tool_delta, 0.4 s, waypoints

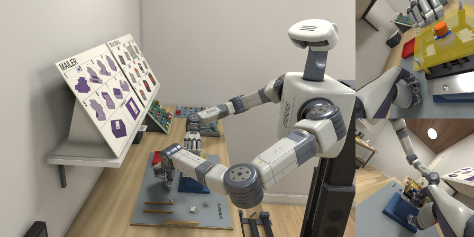R 94 644 1180, -3 81 -59, -3 -59 -81, 28, tips 15 25 124, 24 68 125, 7 69 125, -10 40 66, -22 39 59. L -28 703 1058, 0 100 0, 32 0 -95, 16, tips 15 -30 124, 25 -61 126, 6 -61 125, -10 -43 56, -22 -42 51. Base. Camera 1579, 1 36 93, 100 -2 0

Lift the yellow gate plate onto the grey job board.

R500492508502501501485t500499500i500500501m500488497r500500500l500500500 L499499470500500500571t500538500i499460500m500459500r500503508l500503506 B500499500
